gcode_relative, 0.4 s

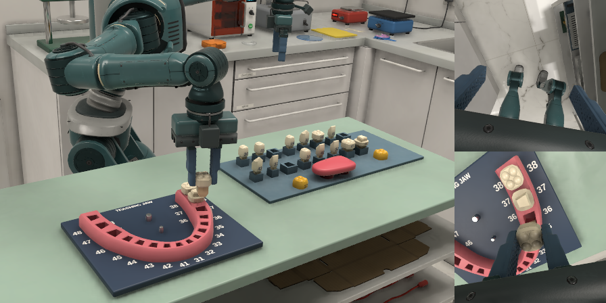R 198 -668 103, 0 0 -100, 98 21 0, 30. L 454 112 159, 0 0 -100, 0 -100 0, 110. Base. Camera 156 -1612 560, 8 92 -39, 100 -7 5

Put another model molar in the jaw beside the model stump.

T1 G91 G1 X0.0 Y-0.4 Z-21.6 A-0.1 B0.5 C0.1 S0.3
